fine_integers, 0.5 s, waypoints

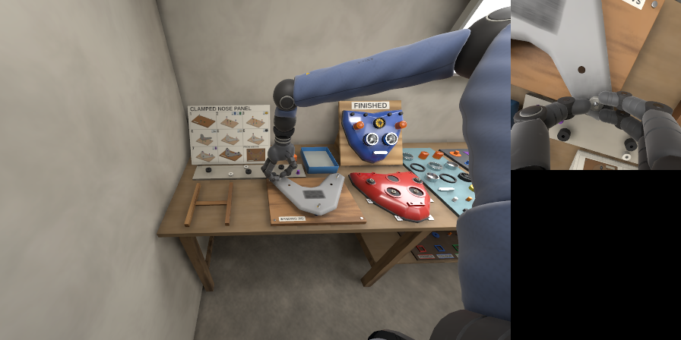R 710 -220 67, -1 1 -100, -17 99 1, 10, tips 0 -19 159, 15 13 160, -15 15 160. Base. Camera 141 -20 600, 76 -13 -64, -17 -99 0
70976,-21972,6680,2644,-31247,-106,1040,0,-1869,15877,1517,1301,15993,-1517,1541,16021,0,0,0

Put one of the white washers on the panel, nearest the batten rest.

70998,-21958,6327,2643,-31263,-106,677,0,-1729,15803,1517,1318,16043,-1517,1440,15987,-1,-2,1
